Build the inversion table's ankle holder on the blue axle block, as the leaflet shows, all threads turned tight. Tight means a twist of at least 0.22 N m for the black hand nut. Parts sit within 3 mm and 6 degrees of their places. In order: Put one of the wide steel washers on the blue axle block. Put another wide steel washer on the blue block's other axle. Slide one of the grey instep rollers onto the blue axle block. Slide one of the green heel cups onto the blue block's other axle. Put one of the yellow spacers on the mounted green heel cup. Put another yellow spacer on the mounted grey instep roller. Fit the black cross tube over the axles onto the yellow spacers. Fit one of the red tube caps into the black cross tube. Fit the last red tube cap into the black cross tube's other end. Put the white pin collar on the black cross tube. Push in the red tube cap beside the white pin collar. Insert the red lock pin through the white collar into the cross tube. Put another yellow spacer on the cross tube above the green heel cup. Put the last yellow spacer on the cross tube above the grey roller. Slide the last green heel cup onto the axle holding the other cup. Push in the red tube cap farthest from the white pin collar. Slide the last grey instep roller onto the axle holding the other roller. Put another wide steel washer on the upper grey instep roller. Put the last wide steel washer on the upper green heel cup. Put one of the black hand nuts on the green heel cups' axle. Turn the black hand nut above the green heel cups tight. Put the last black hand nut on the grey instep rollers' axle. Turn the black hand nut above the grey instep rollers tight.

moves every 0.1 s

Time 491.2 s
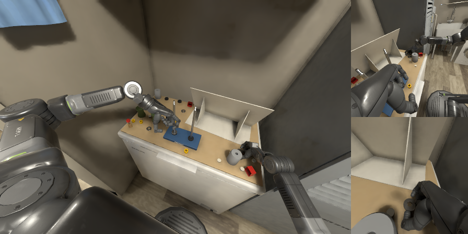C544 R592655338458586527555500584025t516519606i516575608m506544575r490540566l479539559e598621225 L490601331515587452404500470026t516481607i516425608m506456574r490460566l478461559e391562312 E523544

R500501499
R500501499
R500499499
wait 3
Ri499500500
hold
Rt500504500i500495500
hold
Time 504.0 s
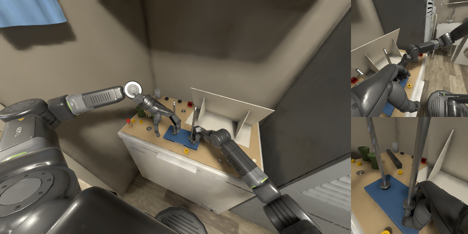C544 R523648356450586504506499600018t517524607i518569609m506545563r490543556l478542551e583613259 L491602331515587452404500470073t515497624i521409625m504408625r487406622l472406608e392562312 E523544

Rt499495500i499506500m500500502r500499501l500499501 Lt500499500m500502500r500504500
Rm500499506r500499502
Ri499503499m500498507r500498506l500499504
Rm500499507r500499504l501497505
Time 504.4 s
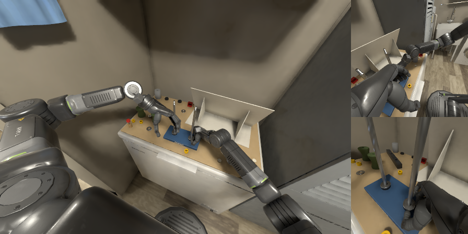C544 R522648356450586504506499600026t516519607i517575608m506544568r490541558l478541552e583613260 L491602331515587452404500470070t515495624i521410625m504411625r488410622l472409608e392562312 E523544

Rm500500505r500497504l501498506
Rm500501504r500498503
R501498499m500500502r500499503l500501503
R506491498l501500502
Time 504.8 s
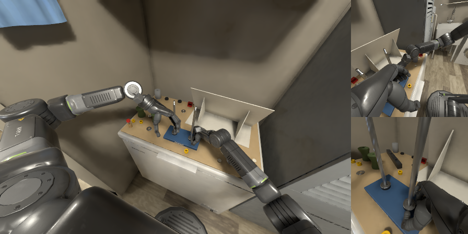C544 R522648356449586504506499600026t516518607i517575608m506544574r490539564l478539558e583613260 L491602331515587452404500470070t515495624i521410625m504411625r488410622l472409609e392562312 E523544

R513482496499500500500
R524475489499499497500r500501501
R532471480500498494500r500501501 L502499498
R537469473500496492500r500501501 L510501497500498500500
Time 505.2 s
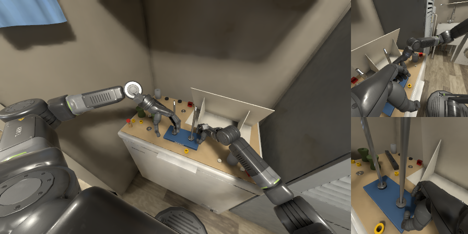C544 R531639352453588503505499600026t516518607i517575608m506543574r490540565l479539560e591610257 L491602331515587452404500470070t515495624i521410625m504411625r488410622l472409609e392562312 E523544

R537470469499495491500 L520504496500497500500
R538472467499495490500 L533508496500495500500
R538472467500495490500 L544512495500492500500
R539472467500495490500 L550513494500491500500
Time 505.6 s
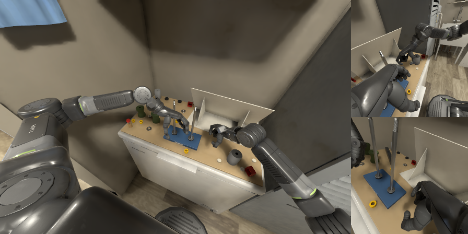C544 R545629340464593500499499600026t516518607i517575608m506543574r490540566l479539560e605604250 L501604330517586453406500465070t515495624i521410625m504411625r488410622l472409609e399565318 E523544

R539471467500495489500e533475480 L553513493501491500500
R538471467500495489500 L554514493501490500500
R538472466500495490500 L554514493501490500500e541509521
R538472466500496490500 L553513493501490500500e544509519
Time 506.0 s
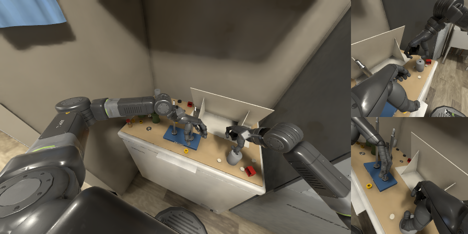C544 R564616325481598499491499600026t516518607i517575608m506543574r490540566l479539560e618594239 L526612327524587456413499451070t515495624i521410625m504411625r487410622l472409609e415570328 E523544

R538472467500496490500 L553513493501490499500e548510516
R536473468500495490500 L553514493500490499500e549515512
R533475471500496491500 L552514494500491500500
R525480478501497493500 L552514495501491500500
